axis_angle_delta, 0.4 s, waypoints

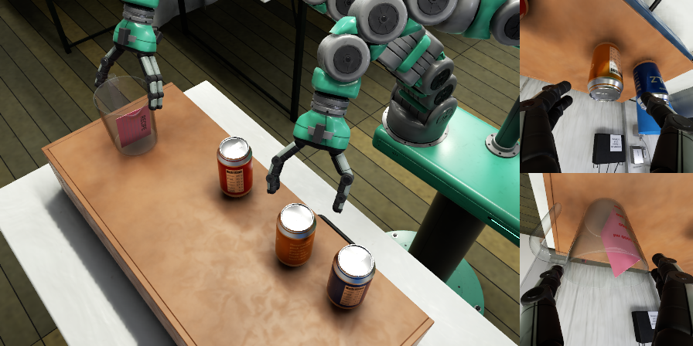R 707 -570 293, 51 18 -84, -34 94 -1, 126, tips 0 -72 146, 12 73 147, -12 74 146. L 631 -123 301, 52 24 -82, -42 91 0, 100, tips 0 59 146, 12 -58 147, -12 -58 147. Camera 1023 177 973, -43 -45 -78, -73 69 0

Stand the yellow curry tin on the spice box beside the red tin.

right position: -3.4 -2.0 4.9; rotation: 0.04 0.15 -0.99 0.9; thumb: 0.0 -0.4 0.0; index: 0.0 0.1 0.0; middle: 0.0 0.1 0.0
left position: 0.0 0.0 0.0; gripper: 10.0; thumb: 0.0 0.0 0.0; index: 0.0 0.0 0.0; middle: 0.0 0.0 0.0
